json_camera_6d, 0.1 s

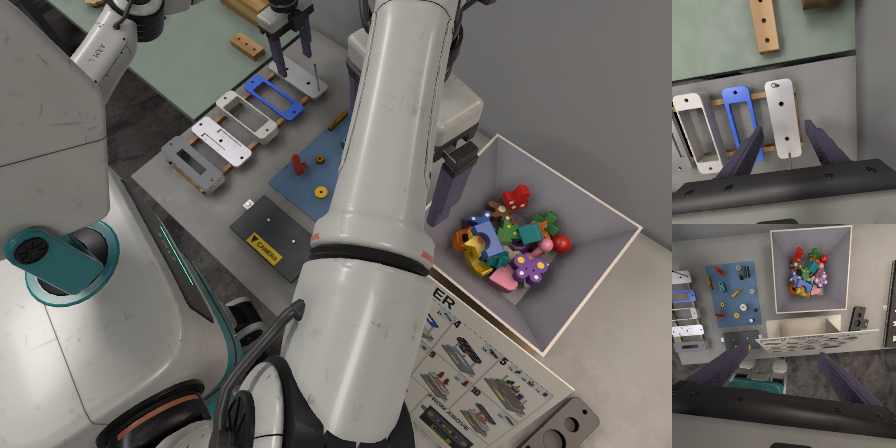R 75 -61 516, 7 42 90, 56 73 -38, 128. L -104 -411 1116, 6 43 90, 68 -67 28, 76. Base. Camera 900, -7 -42 -90
{"right": {"position": [0.075, -0.061, 0.516], "rotation": [0.826, -0.532, 0.187, 0.560, 0.734, -0.384], "gripper": 0.128}, "left": {"position": [-0.104, -0.411, 1.116], "rotation": [-0.727, -0.600, 0.334, 0.685, -0.673, 0.281], "gripper": 0.076}, "base": [0.000, 0.000, 0.000]}

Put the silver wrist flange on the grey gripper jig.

{"right": {"position": [0.075, -0.061, 0.516], "rotation": [0.826, -0.532, 0.187, 0.560, 0.734, -0.384], "gripper": 0.128}, "left": {"position": [-0.101, -0.408, 1.128], "rotation": [-0.727, -0.601, 0.331, 0.684, -0.677, 0.272], "gripper": 0.076}, "base": [0.000, 0.000, 0.000]}
